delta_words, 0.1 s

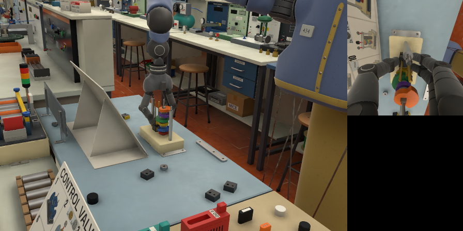R -46 478 1181, 1 100 1, 87 -1 49, 26, tips 0 -25 176, 15 24 178, -15 24 177. Base. Camera 567, 1 37 93, 100 -3 0

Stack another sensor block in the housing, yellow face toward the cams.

R down 6 tipaway 0 close 15t500518493i500484495m500486495 B500500500
